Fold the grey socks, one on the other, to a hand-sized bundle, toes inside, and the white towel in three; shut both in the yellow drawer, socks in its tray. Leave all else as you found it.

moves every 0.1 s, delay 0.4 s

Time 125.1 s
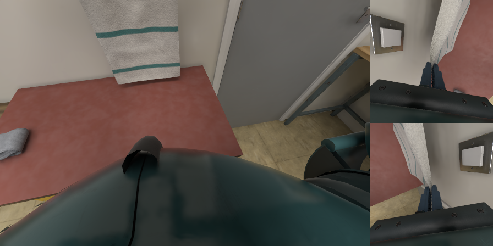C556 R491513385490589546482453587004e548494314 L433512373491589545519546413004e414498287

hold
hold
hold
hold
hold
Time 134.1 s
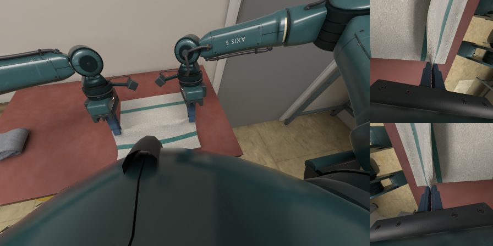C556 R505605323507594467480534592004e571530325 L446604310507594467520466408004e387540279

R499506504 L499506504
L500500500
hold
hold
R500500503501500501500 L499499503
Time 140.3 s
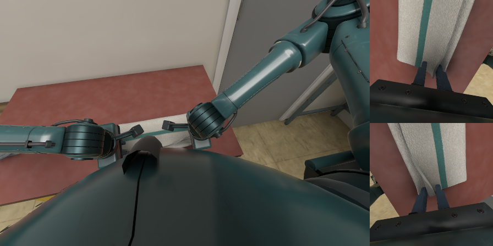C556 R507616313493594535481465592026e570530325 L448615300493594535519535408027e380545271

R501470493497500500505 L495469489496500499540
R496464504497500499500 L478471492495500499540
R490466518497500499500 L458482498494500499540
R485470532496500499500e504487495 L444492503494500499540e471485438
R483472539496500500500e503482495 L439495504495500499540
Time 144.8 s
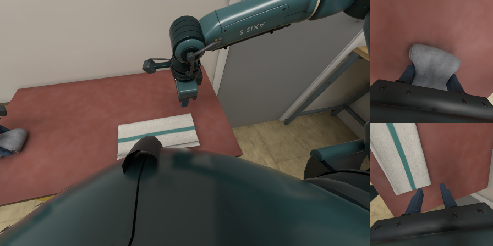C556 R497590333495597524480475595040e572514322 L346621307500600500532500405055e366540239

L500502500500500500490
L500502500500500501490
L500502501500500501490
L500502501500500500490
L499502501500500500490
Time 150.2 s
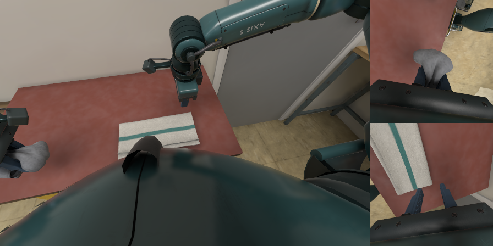C556 R497590333495597524480475595040e572514321 L407589280500600500521500402021e365535217

L502500514e501494515 B487504500
L502500515e500494515 B486505500
L502499516 B485506500
L502500517 B485506500
L502500517 B485506500
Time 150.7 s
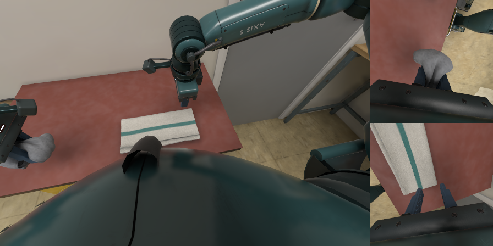C556 R497590333495597524480475595040e572514321 L408589285500600499521499402021e365534224

L503500517 B484506500
L502499518501500500500 B484506500
L502500518 B483506500
L502500518 B484506500
L502500517 B484506500
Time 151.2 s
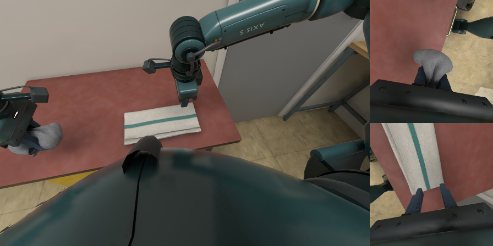C556 R497590333495597524480475595040e572514321 L409589294500600499521499402021e365532233

L502499517 B485506500
L502500516 B485505500
L502500515e505495515 B485505499
L502500515 B486505499
L502499514 B487505500
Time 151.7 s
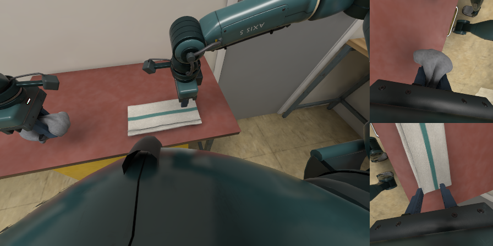C556 R497590333495597524480475595040e572514321 L410589303500600500521500402021e366531241

L502500513 B488504501
L502500512 B489504500
L501500510 B491504500
L501500508 B492503500
L500500507 B493502500
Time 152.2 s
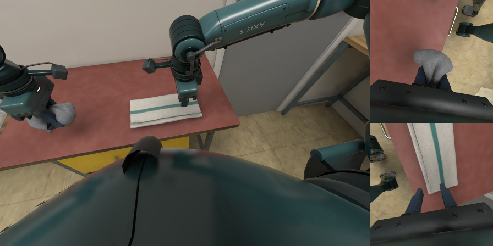C556 R497590333495597524480475595040e572514321 L411589311500600500521500402021e369529249

L501500506 B495502500
L501500504 B496502500
L500500503
L500500502
hold
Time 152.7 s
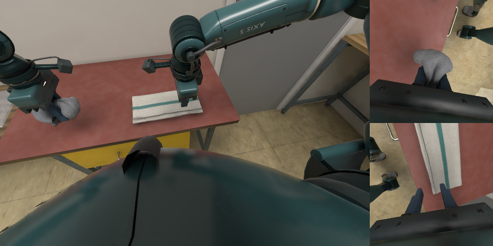C556 R497590333495597524480475595040e572514321 L412589316500600500521500402021e370528253

B499500500
L500500501 B498501500
L500500502 B497501500
L500500503 B497501500
L501500504 B497501500
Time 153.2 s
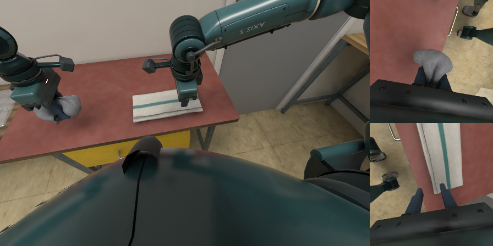C556 R497590333495597524480475595040e572514321 L412589317500600500521500402021e371528254

L501499505 B496502500
L501500505 B495502500
L500500505 B495502500
L501500506 B495502500
L501499507 B494502500
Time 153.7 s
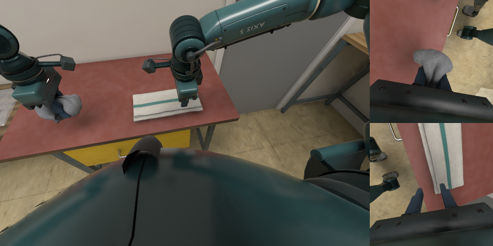C556 R497590333495597524480475595040e572514321 L412589318500600500521500402021e371528255

L501500507 B493502500
L501499507 B493503500
L501500508 B493503500
L500500509 B492503500
L501500510 B491503500
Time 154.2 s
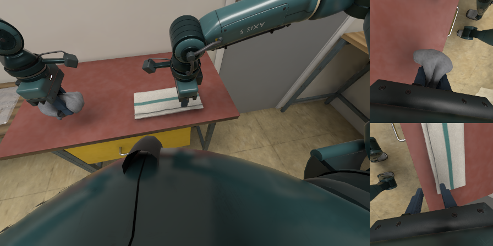C556 R497590333495597524480475595040e572514321 L413589321500600500521500402021e372528258

L502499510 B491503500
L501500509 B491503500
L501501510 B491504500
L501500511 B490504500
L501500511e506495509 B490504500
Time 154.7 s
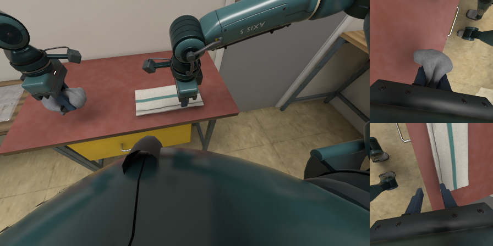C556 R497590333495597524480475595040e572514321 L413589326500600500521500402021e374528261

L502500511e506496509 B490504500
L502499511 B490504499
L501500511 B489504499
L501500511 B489504500
L502500512 B489504500
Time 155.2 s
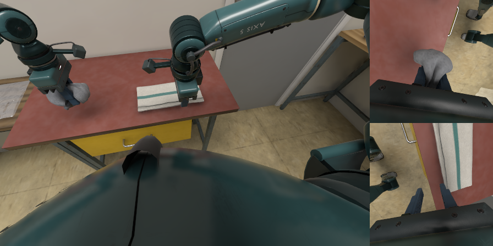C556 R497590333495597524480475595040e572514321 L414589331500600500521500402021e377528266

L502500512 B489504500
L502500512500500500500 B489504500
L501499511 B490504500
L501500511 B490504500
L501500512 B489504500
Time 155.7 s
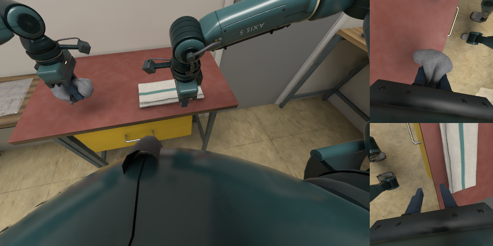C556 R497590333495597524480475595040e572514322 L415589337500600500521500402021e380528271

L501500511 B489503500
L501499511 B490503500
L502500511 B490504500
L502501511 B490504500
L501500510 B491504500
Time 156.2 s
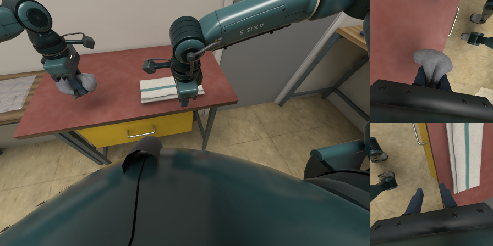C556 R497591333495597524480475595040e572514321 L415589343500600500521500402021e384528275

L501499510 B491503500
L501500510 B491503500
L501500509 B491503500
L501499508 B492503500
L501500508 B493503500
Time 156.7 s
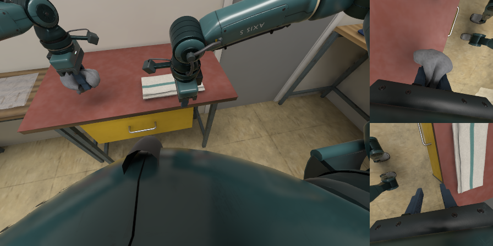C556 R497590333495597524480475595040e572514322 L416589349500600500521500402021e387529280

L501501508 B493503500
L501500507 B493503500
L501500506 B494502500
L501500506 B494502500
L501500506 B495502500
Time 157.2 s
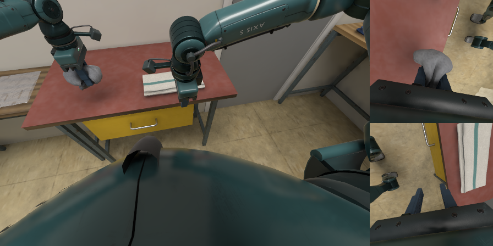C556 R497590333495597524480475595040e572514321 L417589354500600500521500402021e391530283

L501500505 B495502500
L500500504 B496501500
L500500504 B497501500
L501499503 B498501500
L500500503 B498501500
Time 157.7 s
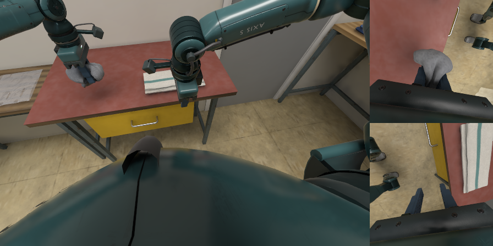C556 R497590333495597524480475595040e572514321 L417589357500600500521500402021e394530285

Le502497501
B499500500
L501499501
L501500504 B497501500
L501500507 B494502500
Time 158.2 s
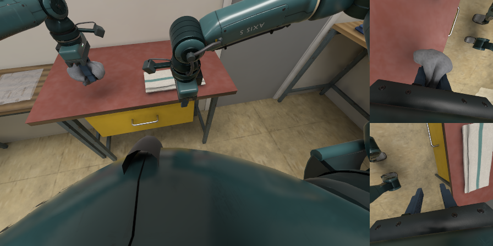C556 R497590333495597524480475595040e572514321 L417589359500600500521500402021e395530287

L500500507 B492503500
L501499506 B493503500
L500500504 B495502500
hold
L500500501
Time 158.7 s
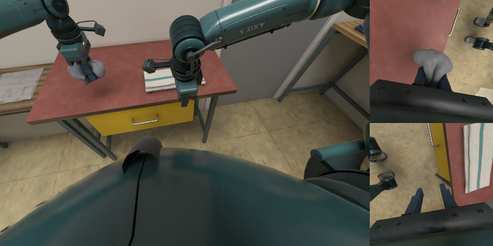C556 R497590333495597524480475595040e572514321 L418589360500600500521500402021e397529288

hold
hold
hold
R480517495507500501500
R461534490514500502500
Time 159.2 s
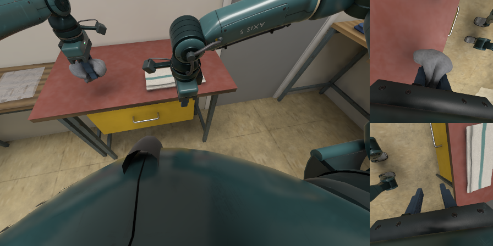C556 R497590333495597524480475595040e572514321 L418589362500600500521500402021e399530289

R450543486516500503500
R451542488517500504500
R454542493517500504500
R457544500517500504500
R461546511518500504500
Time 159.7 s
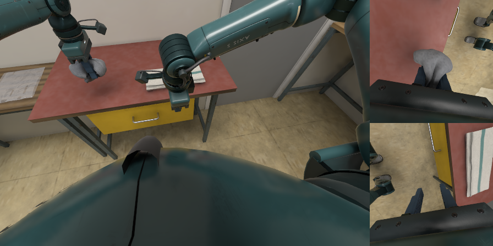C556 R490597331494594533480466592040e562517324 L418589362500600500521500402021e399530289

R465548520518500504500
R469549527517500504500
R472546528516499504500e475553482
R483529518511499503500e488540487
R494511506
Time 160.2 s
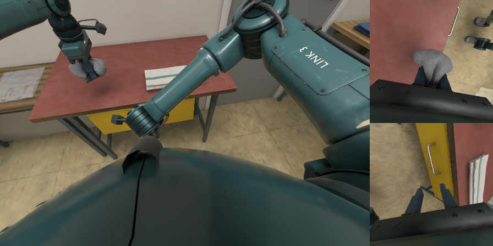C556 R467619330488580559483439578040e531535323 L418589362500600500521500402021e399530289

hold
hold
R498513514
R495523527
R495524528
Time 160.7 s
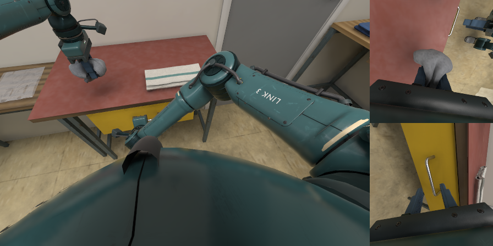C556 R456637340484564575486423563040e520554317 L418589362500600500521500402021e399530289

R496518522
R497515518
R497514515
R498509509e501511496
Re502506499
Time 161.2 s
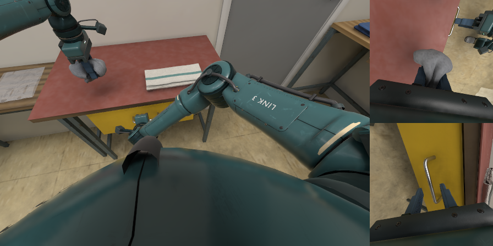C556 R454644348484564575486423563040e520559314 L418589362500600500521500402021e399530289

R500502504499500500460
hold
R500502503
hold
hold
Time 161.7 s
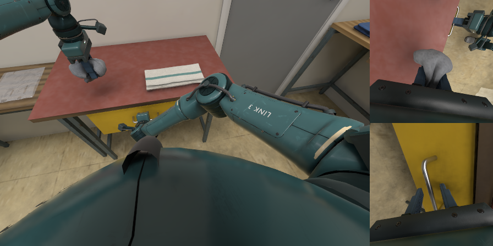C556 R453649354484564575486423562040e519564313 L418588362500600500521500402021e399530290

hold
hold
hold
hold
hold
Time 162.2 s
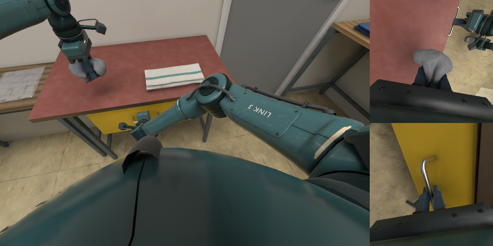C556 R453649354484564575486424563010e519565312 L418589362500600500521500402021e399530289

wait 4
R500499494
R502499486499501501500
R504499475496501501500
R506500465493501500500
R507500459490501500500
R507500457489501499500
R507500456488500499500
